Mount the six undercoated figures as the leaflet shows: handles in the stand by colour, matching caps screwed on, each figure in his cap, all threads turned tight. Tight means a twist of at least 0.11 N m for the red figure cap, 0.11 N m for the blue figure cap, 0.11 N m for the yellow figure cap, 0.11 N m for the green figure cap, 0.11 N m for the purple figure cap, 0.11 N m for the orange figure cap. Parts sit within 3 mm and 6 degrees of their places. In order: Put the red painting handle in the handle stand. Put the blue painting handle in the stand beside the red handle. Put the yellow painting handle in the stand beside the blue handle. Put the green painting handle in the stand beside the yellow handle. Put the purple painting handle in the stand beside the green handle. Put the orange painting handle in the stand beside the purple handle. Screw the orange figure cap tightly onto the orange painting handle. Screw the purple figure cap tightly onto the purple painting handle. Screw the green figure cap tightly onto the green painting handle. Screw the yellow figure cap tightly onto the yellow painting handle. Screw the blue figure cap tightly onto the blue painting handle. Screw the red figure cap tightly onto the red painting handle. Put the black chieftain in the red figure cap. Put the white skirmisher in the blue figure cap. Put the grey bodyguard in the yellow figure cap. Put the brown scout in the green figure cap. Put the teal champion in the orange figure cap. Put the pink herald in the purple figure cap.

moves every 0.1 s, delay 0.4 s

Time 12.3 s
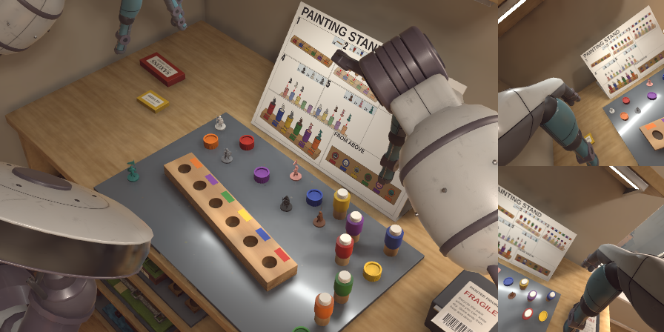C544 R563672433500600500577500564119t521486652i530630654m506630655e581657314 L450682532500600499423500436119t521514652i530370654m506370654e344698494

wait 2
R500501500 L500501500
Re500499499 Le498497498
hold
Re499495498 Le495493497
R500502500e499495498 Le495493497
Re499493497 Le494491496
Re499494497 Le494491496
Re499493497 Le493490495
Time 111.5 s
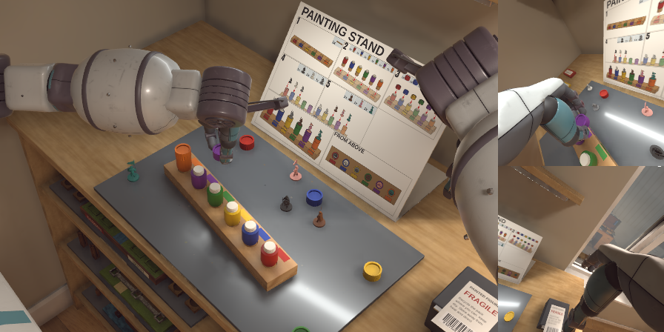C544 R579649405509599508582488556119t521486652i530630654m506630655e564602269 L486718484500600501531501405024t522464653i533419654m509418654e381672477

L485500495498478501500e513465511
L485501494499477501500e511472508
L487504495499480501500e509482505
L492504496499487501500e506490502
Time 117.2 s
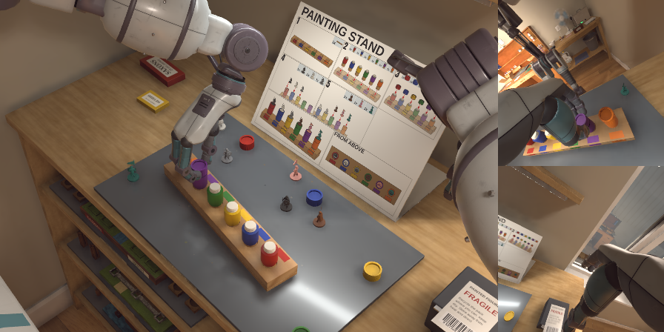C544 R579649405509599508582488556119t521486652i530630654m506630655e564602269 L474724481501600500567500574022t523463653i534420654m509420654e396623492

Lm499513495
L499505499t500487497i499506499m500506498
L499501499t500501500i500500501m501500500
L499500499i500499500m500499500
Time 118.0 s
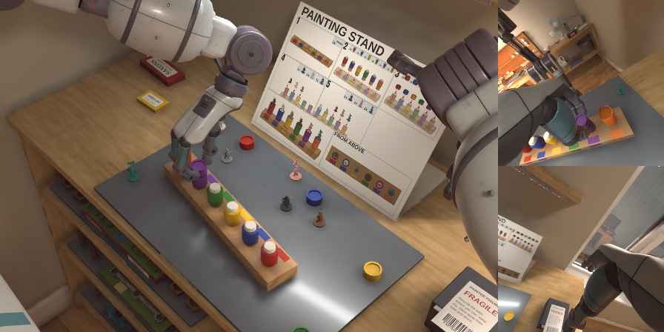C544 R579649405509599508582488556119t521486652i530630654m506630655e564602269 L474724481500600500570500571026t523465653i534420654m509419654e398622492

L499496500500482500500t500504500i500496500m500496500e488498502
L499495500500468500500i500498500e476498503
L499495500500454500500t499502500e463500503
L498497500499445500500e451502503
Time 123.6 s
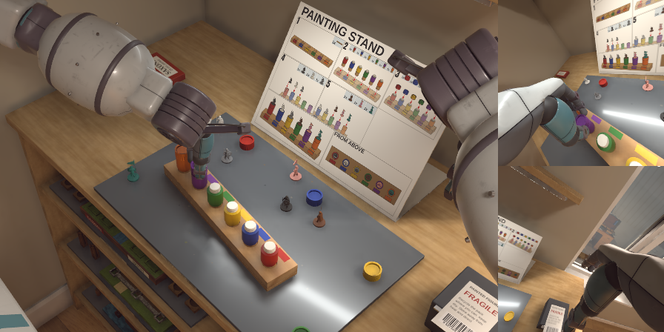C544 R579649405509599509582488556119t521486652i530630654m506630655e564602269 L474724480498600500498499400022t522463653i534422654m508420654e375633491

L498507501498546498500e473485495
L499507501498541499500e486486497
L499506502498535499500e496486499
L499506502499531499500e504484502
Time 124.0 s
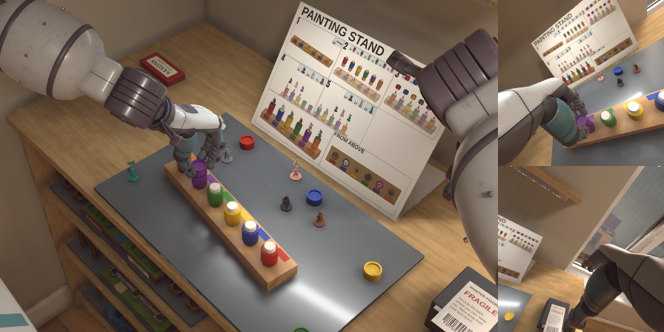C544 R579649405509599508582488556119t521486652i530630654m506630655e564602269 L474724480498600501426499433022t522463653i534422654m508420654e354625490

L499507502499527499500e508487503
L500506502499523500500e508494503
L500506502499521500500e508497502
L500507501499520500500
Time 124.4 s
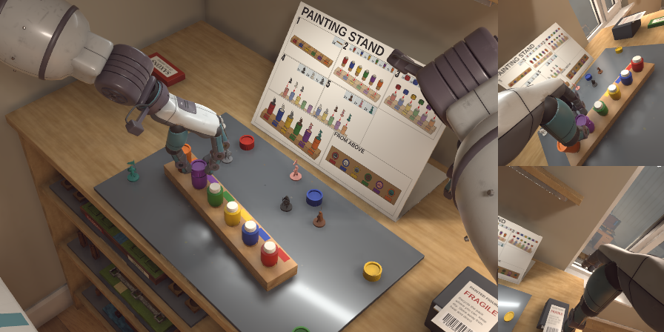C544 R579649405509599509582488556119t521486652i530630654m506630655e564602269 L474724480499600501402499482022t522463653i534422654m508420654e347618489

L500506502499521500500
L500507501499523501500e507516501
L500507501499527501500
L500507501499531500500
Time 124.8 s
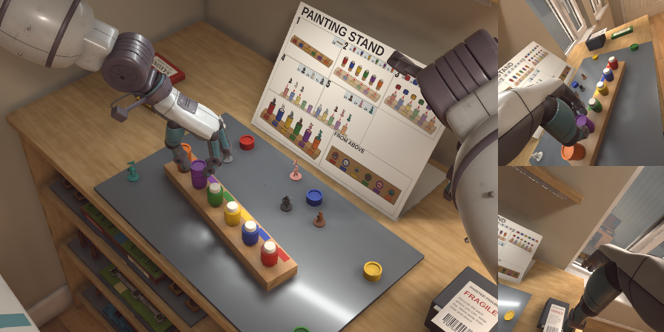C544 R579649405509599508582488556119t521486652i530630654m506630655e564602269 L474724481500600501401499514022t522463653i534422654m508420654e349614490

L501507501499535500500
L501507500499542501500e533515505
L501507500499549501500e545513506
L502507500499555501500e555511506
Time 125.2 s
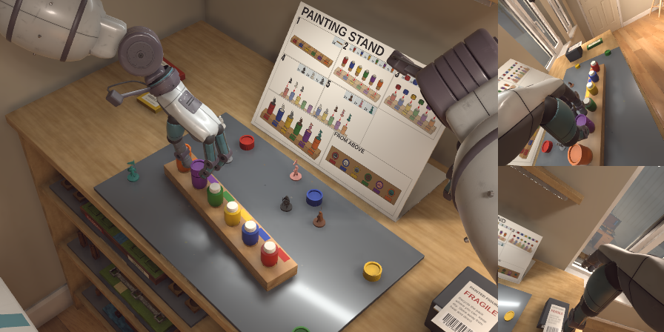C544 R579649405509599508582488556119t521486652i530630654m506630655e564602269 L474724481499600501411499546022t522463653i534422654m508420654e352618490

L502507500499559501500e561509504
L502507500499561502500e564507502
L502507500500560502500e562504499
L501507499500553502500e553501498
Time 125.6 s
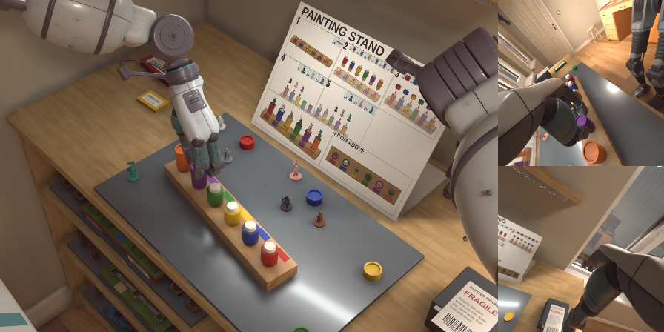C544 R579649405509599508582488556119t521486652i530630654m506630655e564602269 L474724481501600501454500589022t522463653i534422654m508420654e362623492

L501506499501545502500e542499497
L500507499501533502500e530500497
L501507499501522502500e521500497
L500507499500512502500
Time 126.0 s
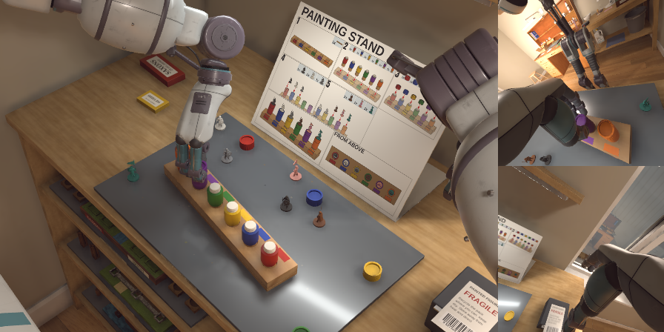C544 R579649405509599508582488556119t521486652i530630654m506630655e564602269 L474724481501600499534500594022t522463653i535422654m508420654e385625493

hold
hold
hold
L500503499t502476492i497513496m500511496
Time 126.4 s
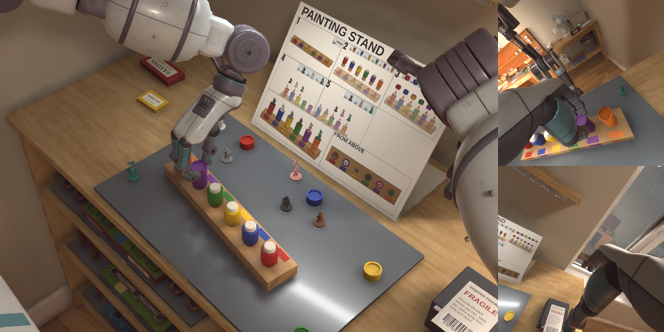C544 R579649405509599508582488556119t521486652i530630654m506630655e564602269 L474724481500600500569500572022t522463653i535422654m508420654e396624492

L500500499500500500500t501490498i499505499m500505499
Lt500501500i500499500m500499500
hold
hold
L500500499499498500500t500500499i500499500m500499500
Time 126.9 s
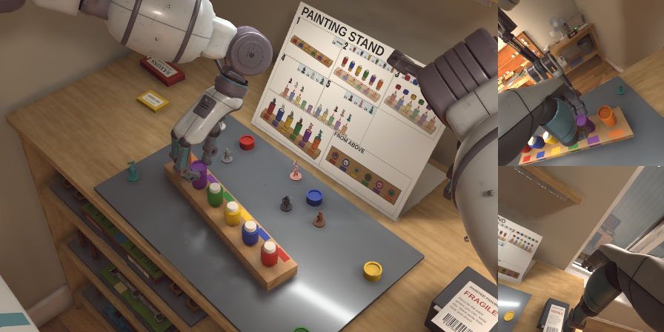C544 R579649405509599508582488556119t521486652i530630654m506630655e564602269 L474724481499600500570501571022t522464653i534422654m508420654e398623492

L500498500500489500500t500502500i500498500m500498500
L500496500500477500500t500505500i500493500m500494500
L499495500500462500500i499494499m501494500e471500503
L498495500499450500500i499496500m501497501e458499503
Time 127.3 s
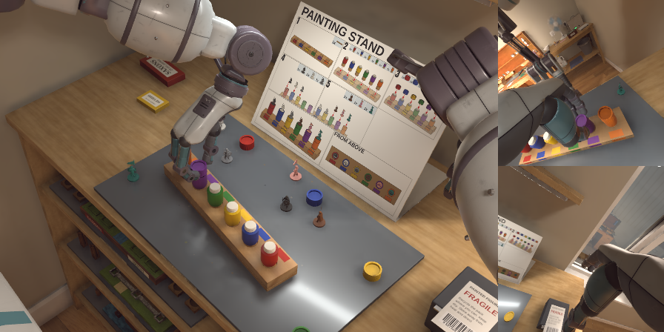C544 R579649405509599508582488556119t521486652i530630654m506630655e564602269 L474724481500600500570500571026t522466653i535420655m508419654e397623492

L499497501500443499500t499501500i499499500e448499502
L499499501500441499500
L498500500500440499500e438496497
L498500500499441498500
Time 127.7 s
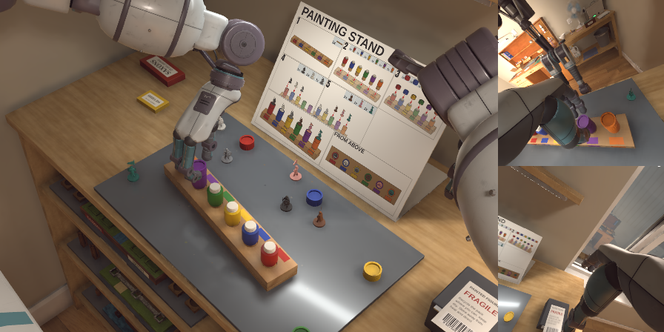C544 R579649405509599508582488556119t521486652i530630654m506630655e564602269 L474723481499600500546500589036t522470653i534414654m508413654e391624493

L499499500499446497500e447490494
L499501499500453498500
L500500499500460498500
L500499499500465498500
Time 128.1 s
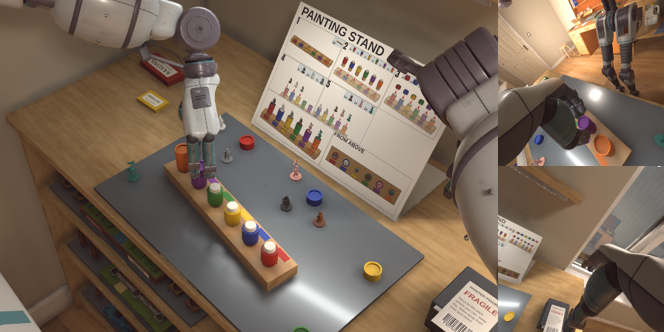C544 R579649405509599508582488556119t521486652i530630654m506630655e564602269 L474722481497600501468498595038t521471653i534413654m509413655e370623493

L500500500500470498500e483487496
L500500499501473499500
L500499499501476499500e488499496
L499501498500478499500
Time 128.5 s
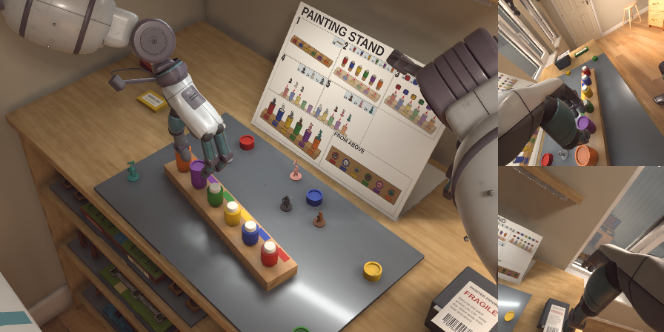C544 R579649405509599508582488556119t521486652i530630654m506630655e564602269 L474722481498600500415498553038t521471653i534413654m509413655e354619491

L499501499500478499500
L500500500501476500500
L500501500501474500500
L501500500501471500500
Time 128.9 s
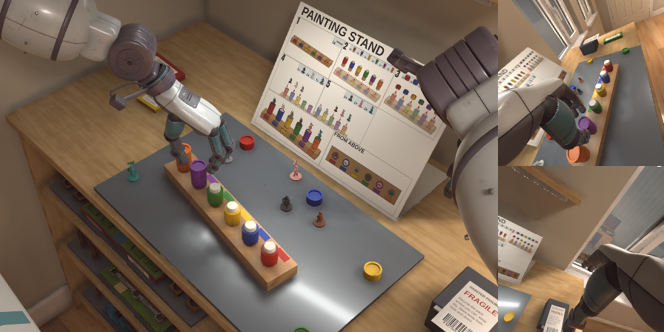C544 R579649405509599508582488556119t521486652i530630654m506630655e564602269 L474722481499600500401499517038t521471653i534413654m509413655e348615490

L500500500501467500500
L501500499501462500500
L501500499502457500500e519516504
L501500499502450500500
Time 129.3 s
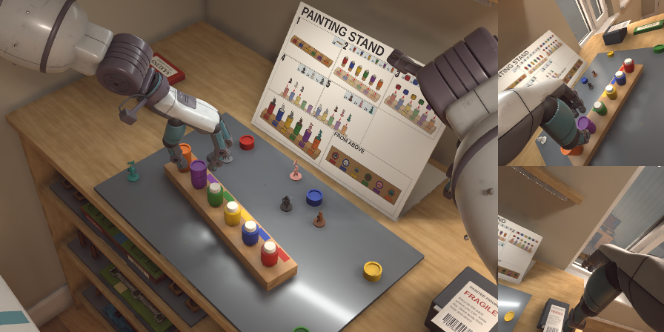C544 R579649405509599508582488556119t521486652i530630654m506630655e564602269 L474722480499600499401498483038t521471653i534413654m509413655e345619488

L501500500502444500500e547519508
L502501500501441501500
L502501500501441502500e564519506
L501502499501441503500e565518503
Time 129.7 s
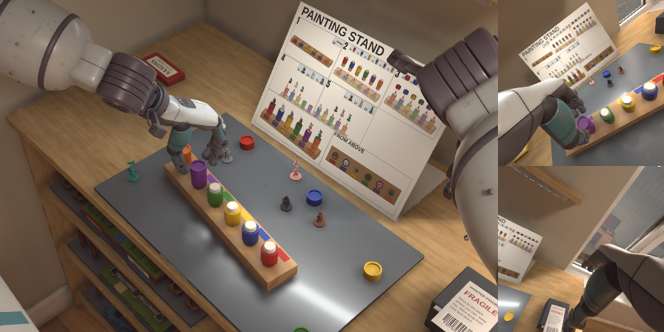C544 R579649405509599508582488556119t521486652i530630654m506630655e564602269 L474722480499600498423498437038t521471653i534413654m509413655e348625489

L501502499501443503500
L501503499501450503500e547521496
L500505499501460503500
L500503499500472503500
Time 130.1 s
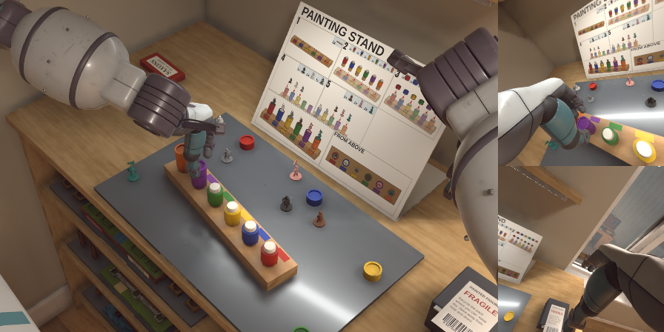C544 R579649405509599508582488556119t521486652i530630654m506630655e564602269 L474722481501600498492498400038t521471653i534413654m509413655e366633491

L500503499500482502500
hold
L500501499500497501500
hold
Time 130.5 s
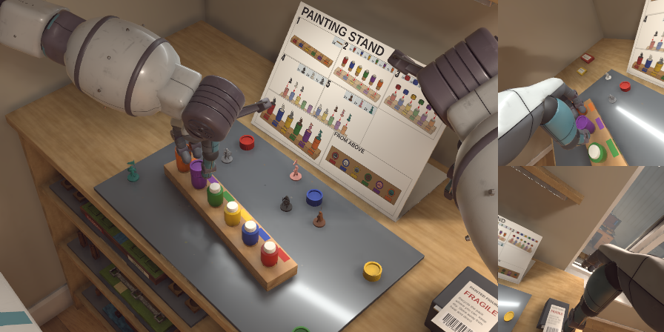C544 R579649405509599508582488556119t521486652i530630654m506630655e564602269 L474723481501600500558499419038t521471653i534413654m509413655e384640490

hold
L500500500t500501500m500501499
Lt500497500i500503500m500504499
Lt500494501i500507500m500508500
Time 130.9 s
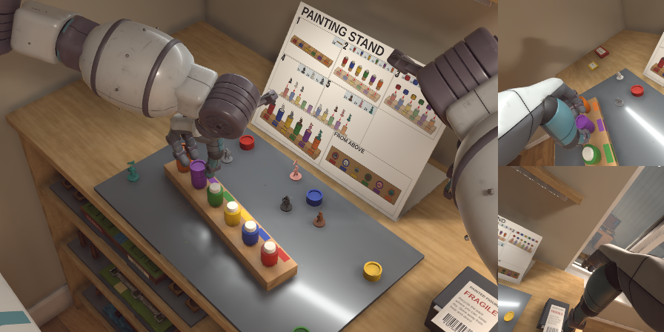C544 R579649405509599508582488556119t521486652i530630654m506630655e564602269 L474724480500600500571500429038t521471653i534413654m509413655e388643489

Lt500491500i500509500m500510500
Lt500491500i500504500m500504500
Lt500499500i500499500m500501500
Lt501488497i499505499m500506498
Lt502478493i498512497m499512495
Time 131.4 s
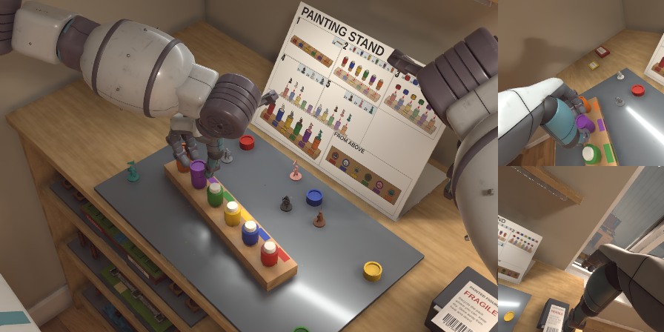C544 R579649405509599508582488556119t521486652i530630654m506630655e564602269 L474724480499600500571500430031t521468653i534416654m509417654e388644489

Lt503471490i498515495m499515493
L500502500500507500500
L500504500500519500500t503472490i498516495m500516494e490491503
L499505500500534500500e479484506
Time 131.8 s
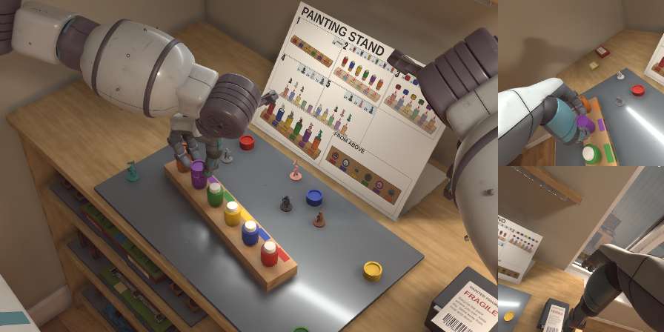C544 R579649405509599508582488556119t521486652i530630654m506630655e564602269 L474723480499600500571500430026t521465654i534419655m509420655e388643489

L499505500499548499500e466479506
L498505500499557500500e453478505
L499504501499561499500e443477502
L499504501499563499500e438477498
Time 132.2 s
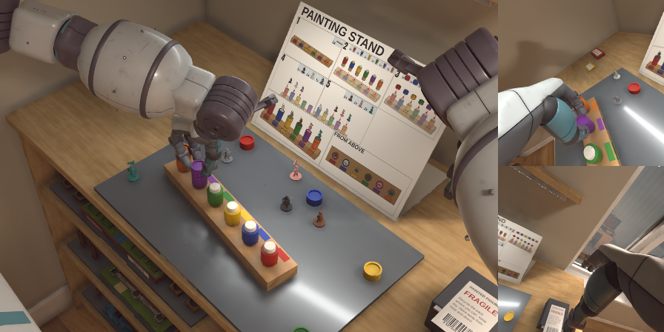C544 R579649405509599508582488556119t521486652i530630654m506630655e564602269 L474724480499600500563500422022t522463653i534420654m508421654e387642489

L498504500499563498500e437478495
L498504500499559498500t501472491m499514495e445480493
L498505500499553498500e457483493
L499504501498547498500e470484494
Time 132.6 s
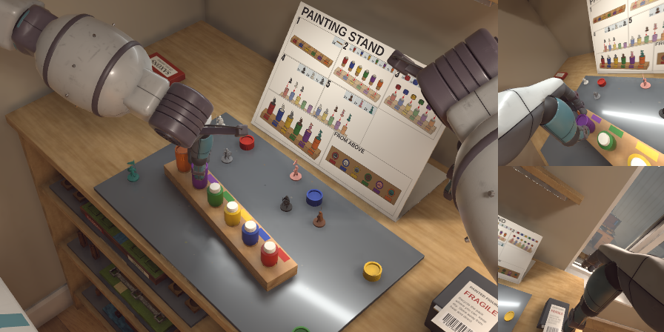C544 R579649405509599508582488556119t521486652i530630654m506630655e564602269 L474724480498600500494499400022t522464653i534420654m509422654e371633491

L499504500498541499500e482485496
L499504501498536499500e493485499
L500504501498531499500t502473491i498514496m500513495
L500505501498528499500t502474491
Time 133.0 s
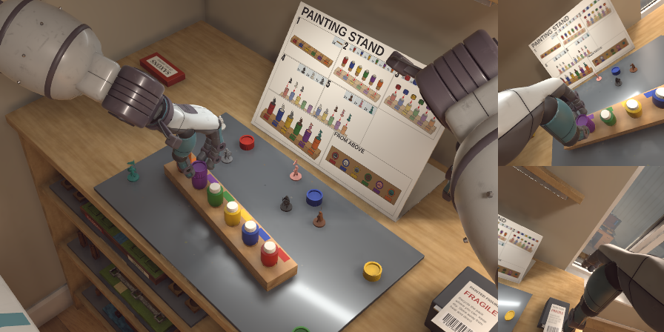C544 R579649405509599508582488556119t521486652i530630654m506630655e564602269 L474724480498600501423499436022t522464653i534421654m508422654e351624490

L500504501499525500500
L499504501499522500500t502474492i497513496m500512495
L500504501499521501500e509498502
L500504501499521501500e506508501
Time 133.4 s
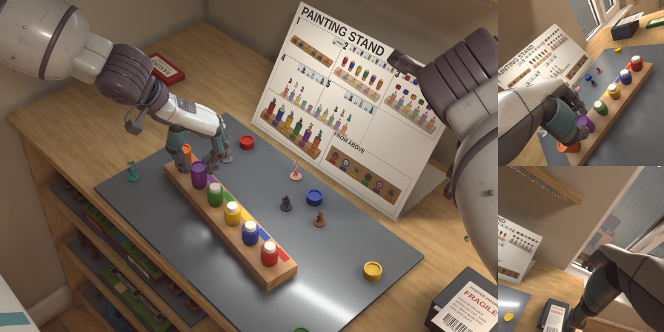C544 R579649405509599508582488556119t521486652i530630654m506630655e564602269 L474724480499600500401499483022t521464653i534421654m508422654e347618489

L500504500499523501500e504517500
L499505500499526500500e506520501
L499504500499531500500
L500504500499536500500
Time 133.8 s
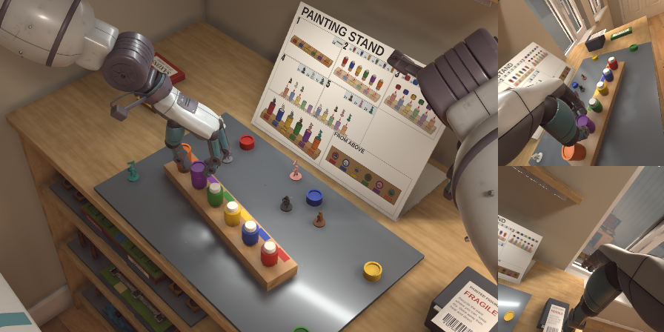C544 R579649405509599508582488556119t521486652i530630654m506630655e564602269 L474724481500600500401499515022t521464653i534421654m509422654e350614490

L501504500499541501500
L501505500499546501500e542512506
L501505499499549501500e548509506
L501506498500548501500e549508504
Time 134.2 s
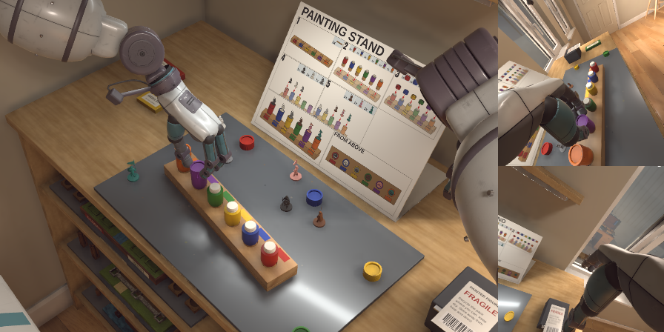C544 R579649405509599508582488556119t521486652i530630654m506630655e564602269 L474724481500600500413500549023t521465653i534421654m509422654e352620490

L500507497500545502500e548507502
L499507497500544502500e546505501
L498508497500544502500t500472491m499511496e545504500
L498508497500543502500e542503499
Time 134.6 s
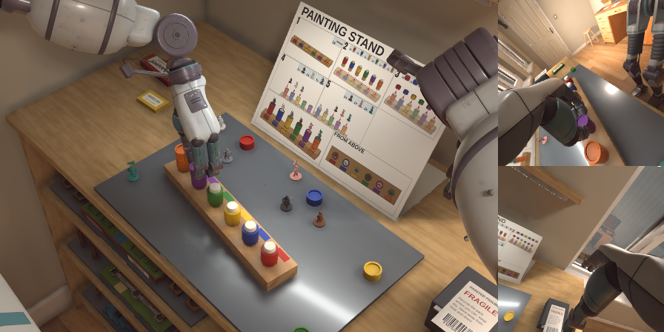C544 R579649405509599508582488556119t521486652i530630654m506630655e564602269 L474724481501600500457500590023t522465653i534421654m509422654e366625492

L498508498500541502500t500472491m499511496e537501498
L497507499500535502500e531501497
L497507500500528502500e523501498
L497507500500520502500e516501498
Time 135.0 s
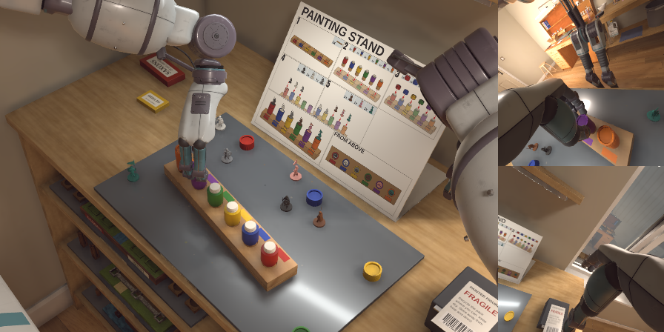C544 R579649405509599508582488556119t521486652i530630654m506630655e564602269 L474725480501600500517500599022t524465653i534421654m509424653e382626493

L497507500500513501500e511502499
L498506500500507501500
hold
hold
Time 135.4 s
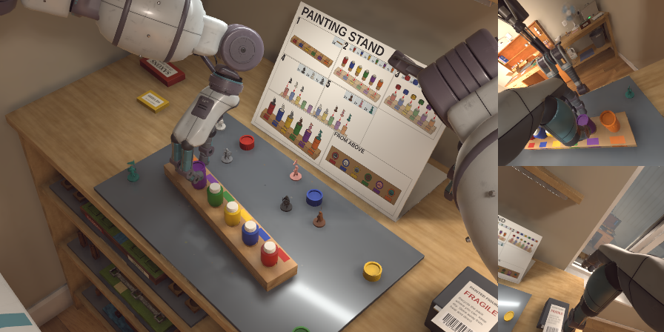C544 R579649405509599508582488556119t521486652i530630654m506630655e564602269 L474725480501600500561500579022t526465653i534420654m508426653e394625492

hold
L500502502t498483495i499508498m501505498
L501499504500500500500t500497500i500501500m500501500
L501499504t500501500i500499500m499500500
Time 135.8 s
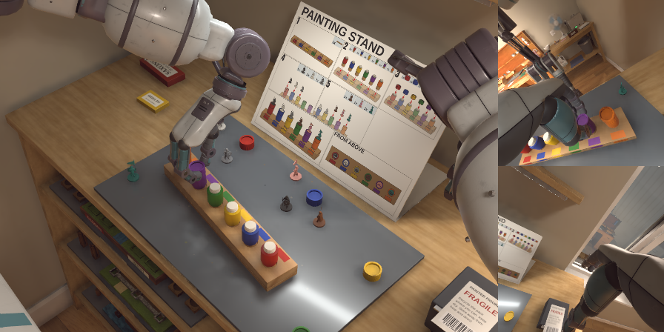C544 R579649405509599508582488556119t521486652i530630654m506630655e564602269 L474725480500600500570500572022t527465653i534420654m507426653e396625492

Lm499500500
Lt500500499i500499500m500499500
L501499499
L502493497500498500500t500503500i500496500m500496500
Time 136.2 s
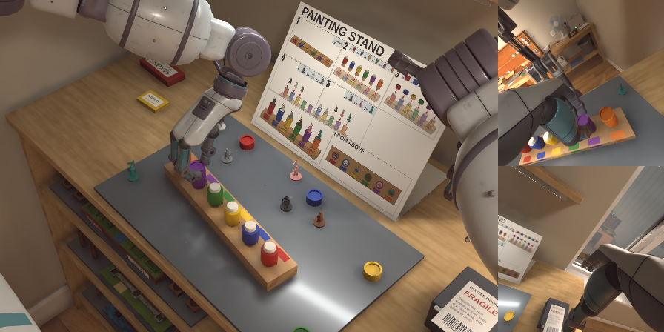C544 R579649405509599508582488556119t521486652i530630654m506630655e564602269 L474725480500600500570500572023t527466653i534420655m508426653e396625492

L504486494500494500500t497507500i500492499m501487500
L509482484500486500500t496510500i500490500m501484501
L515483472499478500500t496510500i500489500m501485501e495495501
L520488462499471500500t497506500i500493500m501491501e495498501
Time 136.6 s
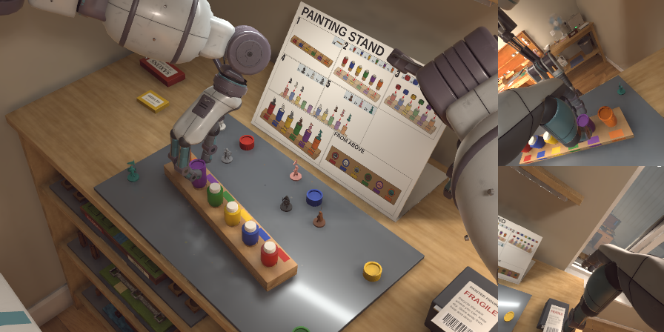C544 R579649405509599508582488556119t521486652i530630654m506630655e564602269 L474724481500600500570500572026t527468653i534418655m507424653e396625492

L524492458499466500500e492500501
L525498455499463500500e490504501
L525501454499463500500e489505500
L524503454499463499500e489505500
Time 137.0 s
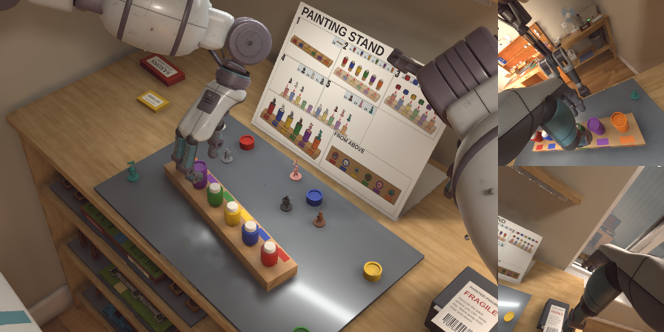C544 R579649405509599508582488556119t521486652i530630654m506630655e564602269 L478718475500600500556500583050t524478653i534407655m508408654e394623492

L524505454499463499500e490503500
L524507454499463499500e493501501
L524508455499464498500e499498501
L523508459499467498500e505490501
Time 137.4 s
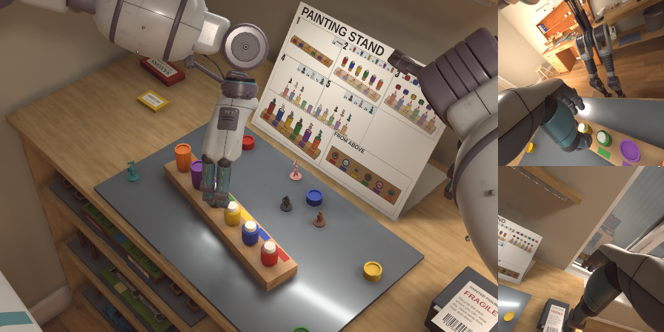C544 R579649405509599508582488556119t521486652i530630654m506630655e564602269 L486716459499600501516499599056t522480653i534404654m509404654e392623493

L520508463499471498500e513484500
L518507468500474498500e518481499
L515508470500477498500e519487498
L513508473499479498500e514501498
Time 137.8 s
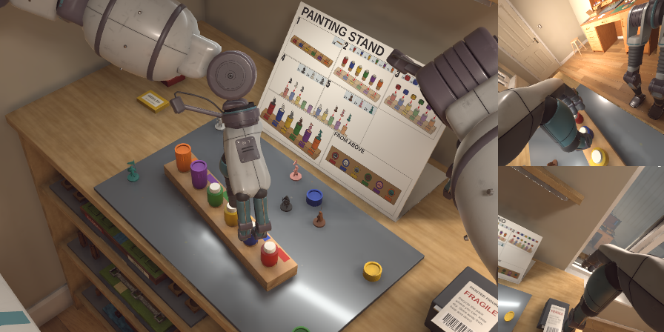C544 R579649405509599508582488556119t521486652i530630654m506630655e564602269 L497718439498600501460498592056t522480653i534404654m509404654e391623493

L512508474499480499500e507520497
L513510473500479499500e503540496
L515511470501477499500e505550493
L517513468501474499500e510554489
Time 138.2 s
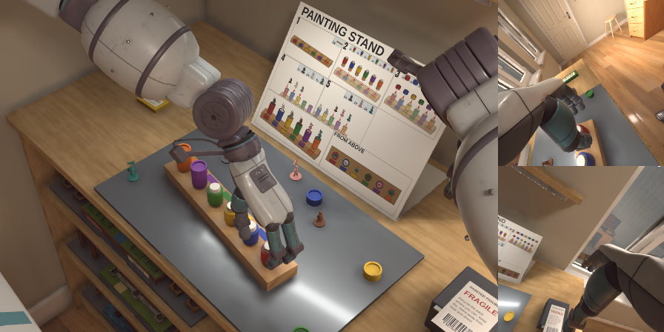C544 R579649405509599508582488556119t521486652i530630654m506630655e564602269 L504721426498600501429498570056t522480653i534404654m509404654e398616492

L520514465501471498500e517558484
L522517462501469498500
L519520465501472498500e524563474
L516516473501477498500e520552475
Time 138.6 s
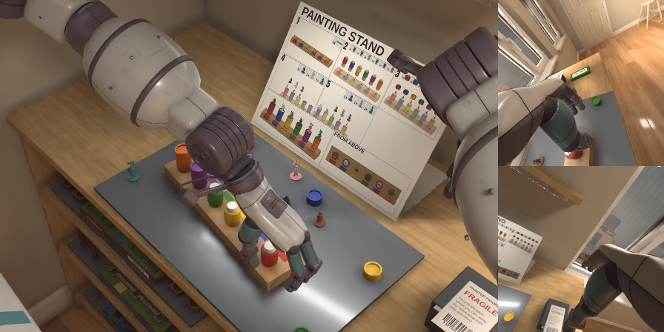C544 R579649405509599508582488556119t521486652i530630654m506630655e564602269 L509725414498600500411498546056t522480653i534404654m509404654e402628490

L510512483501485499500e514534481
L505509490501491499500
L502505496
L501502498
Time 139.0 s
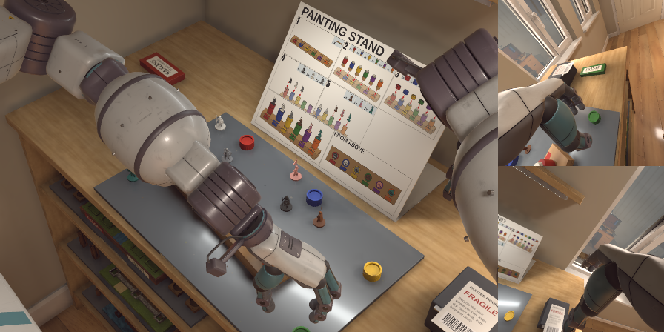C544 R579649405509599508582488556119t521486652i530630654m506630655e564602269 L517731400498600499400498508056t522480653i534404654m509404654e410651482

hold
hold
hold
hold
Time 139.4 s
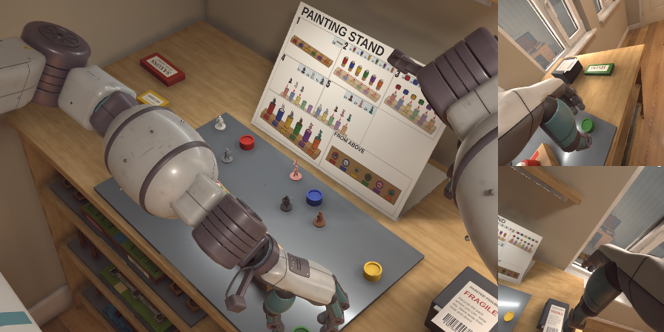C544 R579649405509599508582488556119t521486652i530630654m506630655e564602269 L520734395499600499400499492056t522480653i534404654m509404654e414661477

hold
L500506500t499496500i500503500m500503500
L500511500t499492500i500506500m500507500
L499515500t500489500i500509500m500510500
L500514500t500489500i500510500m500510500
L500511500t500490500i500511500m500510500
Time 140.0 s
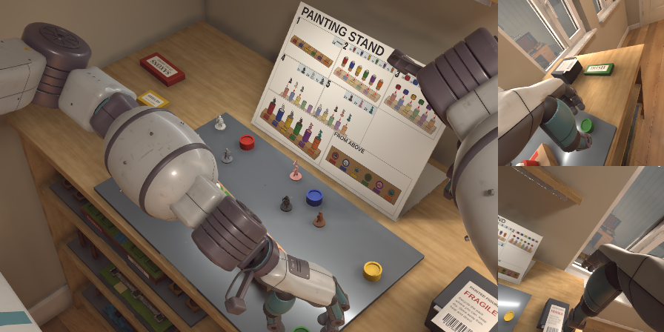C544 R579649405509599508582488556119t521486652i530630654m506630655e564602269 L520735395500600500400500493056t522480653i534404654m509404654e414661477

L500507500t500490500i500511500m500510500
Lt500497500i500505500m500505500
Li499500500m500502499
Lt501492497i499502499m500504498
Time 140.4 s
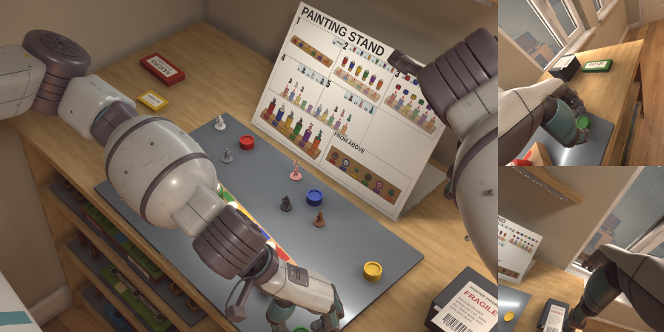C544 R579649405509599508582488556119t521486652i530630654m506630655e564602269 L520740395499600500400499493032t521468653i534415654m509416655e414664476

L499501501t501485496i499506498m500507497
L499494501500499500500t501484496i499507498m500508497e501495502
L498486503500497500500t501484496i499508498m500509497e501491504
L496475509500493500500
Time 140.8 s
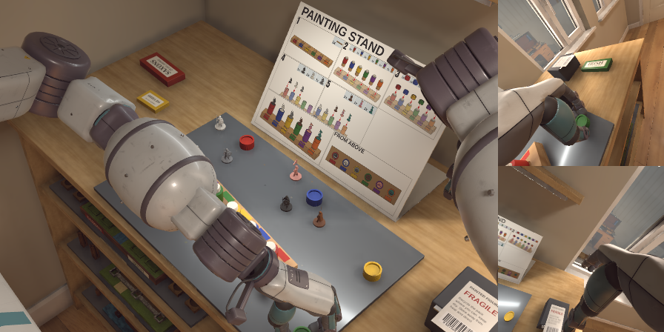C544 R579649405509599508582488556119t521486652i530630654m506630655e564602269 L520741395500600500400500493026t521466654i534419655m509419655e414665475

L492469515500487501500
L487466524500479501500
L483468531500473500500e487495506
L480474537501468500500e486497505
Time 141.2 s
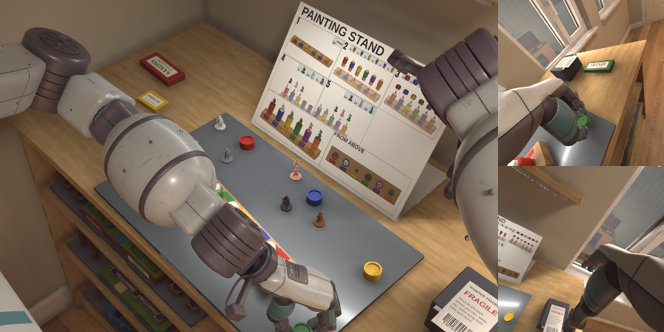C544 R579649405509599508582488556119t521486652i530630654m506630655e564602269 L520737396500600500401500490024t522464653i534420654m509419655e414663476

L480478539501466501500e489500503
L479483540501465501500e490503501
L479487539501465501500e492504500
L479489541501464501500e493505499
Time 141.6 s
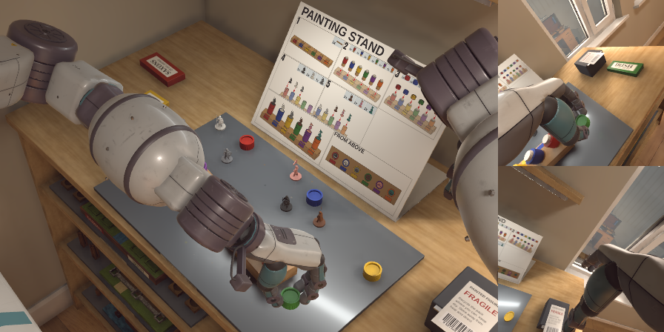C544 R579649405509599508582488556119t521486652i530630654m506630655e564602269 L514724406500600499408500460024t522464653i534420654m509419655e409661479

L479490541501464501500e495505499
L478493541501464502500e495507498
L478495541501464502500e496506498
L480496539501465501500e500491504
